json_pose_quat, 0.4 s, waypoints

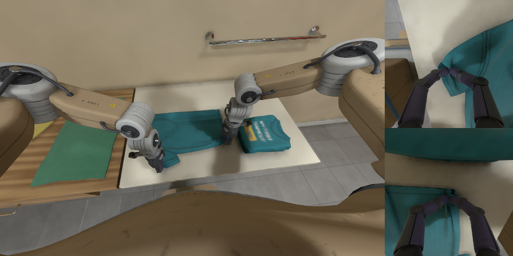R 358 -202 815, 0 0 -100, -100 0 0, 0, tips 0 -9 144, 0 7 144. L 274 107 817, 0 0 -100, 100 1 0, 0, tips 0 10 144, 0 -6 144. Base. Head -7 57. Camera 89 -9 1379, 53 -7 -84, -12 -99 0
{"right": {"position": [0.358, -0.202, 0.815], "rotation": [0.001, -0.706, 0.708, 0.000], "gripper": 0.000, "thumb": [0.000, -0.009, 0.144], "index": [0.000, 0.007, 0.144]}, "left": {"position": [0.274, 0.107, 0.817], "rotation": [0.001, 0.705, 0.709, -0.001], "gripper": 0.000, "thumb": [0.000, 0.010, 0.144], "index": [0.000, -0.006, 0.144]}, "base": [0.000, 0.000, 0.000], "head": [-0.122, 1.002]}

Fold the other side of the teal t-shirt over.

{"right": {"position": [0.358, -0.202, 0.820], "rotation": [-0.004, -0.709, 0.705, 0.001], "thumb": [0.000, 0.012, 0.132], "index": [0.000, -0.023, 0.125]}, "left": {"position": [0.278, 0.106, 0.840], "rotation": [0.000, 0.708, 0.706, -0.001], "thumb": [0.000, -0.012, 0.133], "index": [0.000, 0.024, 0.125]}}
